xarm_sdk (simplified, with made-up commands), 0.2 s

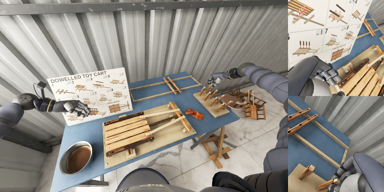R 626 -577 105, 0 0 -100, 98 21 0, 0, tips 15 37 124, 16 57 125, 6 44 69, -10 40 61, -21 40 55. L 442 262 153, -49 -77 -41, -84 29 47, 20, tips 15 -29 124, 21 -64 126, 4 -64 125, -12 -65 122, -28 -67 110. Base. Camera 130 -9 579, 68 -8 -73, -11 -99 0
right.set_servo_cartesian([626.2, -577.1, 105.0, 179.8, 0.0, 102.4])
right.set_gripper_position(0)
right.move_thumb(15.2, 36.7, 123.7)
right.move_index(16.2, 56.7, 125.1)
right.move_middle(6.3, 43.9, 68.7)
right.move_ring(-9.6, 40.3, 60.6)
right.move_little(-21.1, 39.8, 54.9)
left.set_servo_cartesian([441.8, 262.5, 152.6, 131.1, -51.8, -66.8])
left.set_gripper_position(175)
left.move_thumb(14.8, -29.5, 124.3)
left.move_index(21.1, -64.3, 125.5)
left.move_middle(3.8, -64.3, 125.4)
left.move_ring(-12.2, -64.8, 121.7)
left.move_little(-28.0, -67.1, 109.5)
base.move(0.0, 0.0, 0.0)

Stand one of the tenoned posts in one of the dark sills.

right.set_servo_cartesian([617.0, -571.0, 120.8, 179.8, 0.0, 102.4])
right.move_thumb(16.1, 47.5, 120.5)
right.move_index(17.2, 46.7, 121.6)
right.move_middle(6.3, 43.9, 65.7)
right.move_ring(-9.6, 40.2, 57.6)
right.move_little(-21.1, 40.8, 52.9)
left.set_servo_cartesian([441.6, 262.7, 152.3, 131.1, -51.9, -66.8])
left.set_gripper_position(178)
left.move_thumb(14.6, -28.8, 124.8)
left.move_index(21.1, -64.0, 125.8)
left.move_middle(3.8, -64.3, 125.7)
left.move_little(-27.9, -67.0, 109.5)
